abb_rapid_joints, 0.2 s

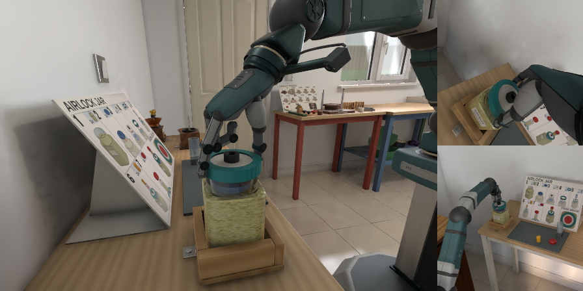R joints -13 41 57 44 -6, 762 170 154, 2 -6 -100, 95 30 0, 61, tips 10 -6 123, 14 97 125, 7 45 63. Torso joints 471. Camera 827 452 267, -15 -95 -28, -99 17 -4
MoveAbsJ [-12.8,41.4,56.9,44.5,-6.2], vmax, fine, tool0;
g_MoveTo 61.4;
Set_thumb [10.1,-5.6,123.4];
Set_index [14.1,96.9,125.4];
Set_middle [6.5,44.8,63.1];
Set_torso [471.2];

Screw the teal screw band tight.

MoveAbsJ [-12.4,41.4,56.9,44.4,-5.6], vmax, fine, tool0;
g_MoveTo 67.0;
Set_thumb [12.1,-10.5,123.4];
Set_index [15.1,102.9,124.4];
Set_middle [6.5,44.8,64.1];
